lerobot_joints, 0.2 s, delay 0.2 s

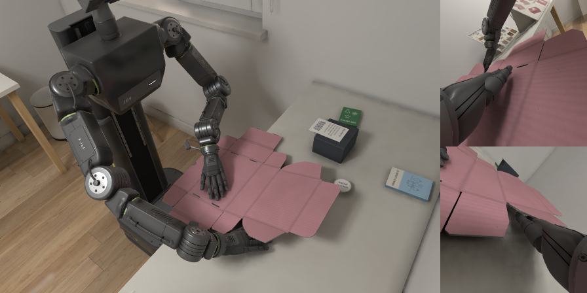R joints 55 25 -49 41 97 -55 -68, 664 -185 780, 11 18 -98, 52 83 21, 25, tips 46 87 63, 23 120 82, 4 129 85, -15 122 82, -34 103 71. L joints 24 22 -57 110 15 -53 21, 445 -50 772, 18 -17 -97, -69 68 -25, 26, tips 46 -87 62, 23 -121 81, 3 -131 83, -15 -123 80, -34 -103 72. Torso joints 683. Base. Camera 954 -533 1665, -48 52 -71, 79 61 -9
{"right_j1.pos": 55.4, "right_j2.pos": 24.7, "right_j3.pos": -49.0, "right_j4.pos": 41.1, "right_j5.pos": 96.9, "right_j6.pos": -54.6, "right_j7.pos": -67.9, "right_grip.pos": 31, "right_thumb_x.pos": 46.1, "right_thumb_y.pos": 87.2, "right_thumb_z.pos": 62.6, "right_index_x.pos": 23.0, "right_index_y.pos": 120.2, "right_index_z.pos": 81.6, "right_middle_x.pos": 4.0, "right_middle_y.pos": 128.7, "right_middle_z.pos": 85.4, "right_ring_x.pos": -14.8, "right_ring_y.pos": 121.7, "right_ring_z.pos": 81.8, "right_little_x.pos": -33.7, "right_little_y.pos": 103.5, "right_little_z.pos": 71.3, "left_j1.pos": 23.8, "left_j2.pos": 22.2, "left_j3.pos": -57.3, "left_j4.pos": 109.5, "left_j5.pos": 15.5, "left_j6.pos": -53.3, "left_j7.pos": 21.2, "left_grip.pos": 32, "left_thumb_x.pos": 46.3, "left_thumb_y.pos": -87.2, "left_thumb_z.pos": 62.4, "left_index_x.pos": 22.5, "left_index_y.pos": -120.6, "left_index_z.pos": 81.2, "left_middle_x.pos": 2.9, "left_middle_y.pos": -130.8, "left_middle_z.pos": 83.4, "left_ring_x.pos": -14.9, "left_ring_y.pos": -123.1, "left_ring_z.pos": 80.1, "left_little_x.pos": -33.7, "left_little_y.pos": -102.9, "left_little_z.pos": 71.6, "t1.pos": 683.3, "forward.pos": 0.0, "left.pos": 0.0, "turn_left.pos": 0.0}

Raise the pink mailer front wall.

{"right_j1.pos": 55.2, "right_j2.pos": 32.5, "right_j3.pos": -52.2, "right_j4.pos": 60.0, "right_j5.pos": 93.5, "right_j6.pos": -54.0, "right_j7.pos": -52.3, "right_grip.pos": 31, "right_thumb_x.pos": 45.6, "right_thumb_y.pos": 87.6, "right_thumb_z.pos": 62.3, "right_index_x.pos": 22.0, "right_index_y.pos": 121.2, "right_index_z.pos": 80.5, "right_middle_x.pos": 3.9, "right_middle_y.pos": 128.8, "right_middle_z.pos": 85.3, "right_ring_x.pos": -15.0, "right_ring_y.pos": 121.2, "right_ring_z.pos": 82.3, "right_little_x.pos": -33.9, "right_little_y.pos": 103.8, "right_little_z.pos": 71.1, "left_j1.pos": 23.5, "left_j2.pos": 22.0, "left_j3.pos": -58.1, "left_j4.pos": 107.0, "left_j5.pos": 15.8, "left_j6.pos": -53.0, "left_j7.pos": 20.6, "left_grip.pos": 17, "left_thumb_x.pos": 46.8, "left_thumb_y.pos": -87.4, "left_thumb_z.pos": 62.5, "left_index_x.pos": 22.6, "left_index_y.pos": -120.7, "left_index_z.pos": 81.3, "left_middle_x.pos": 3.7, "left_middle_y.pos": -128.4, "left_middle_z.pos": 85.1, "left_ring_x.pos": -14.6, "left_ring_y.pos": -121.6, "left_ring_z.pos": 81.9, "left_little_x.pos": -33.8, "left_little_y.pos": -102.8, "left_little_z.pos": 71.4, "t1.pos": 682.8, "forward.pos": 0.0, "left.pos": 0.0, "turn_left.pos": 0.0}
